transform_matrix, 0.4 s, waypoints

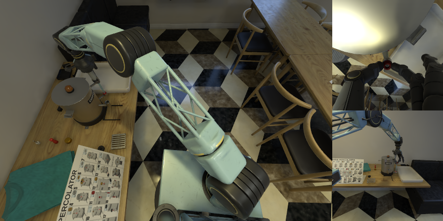R 608 705 235, 5 -4 -100, 80 60 2, 17, tips 0 -22 175, 30 98 176, 0 18 177, -30 94 176. Base. Camera 7 209 924, 50 4 -86, 8 -100 0
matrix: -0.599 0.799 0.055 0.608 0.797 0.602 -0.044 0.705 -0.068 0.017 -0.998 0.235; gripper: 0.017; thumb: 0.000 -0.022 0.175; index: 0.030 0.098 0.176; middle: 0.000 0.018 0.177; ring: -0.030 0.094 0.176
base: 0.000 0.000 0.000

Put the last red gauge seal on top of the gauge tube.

matrix: -0.603 0.796 0.054 0.608 0.795 0.605 -0.044 0.706 -0.067 0.016 -0.998 0.235; gripper: 0.020; thumb: 0.000 -0.025 0.175; index: 0.030 0.100 0.175; middle: 0.000 0.020 0.176; ring: -0.030 0.096 0.175
base: 0.000 0.000 0.001
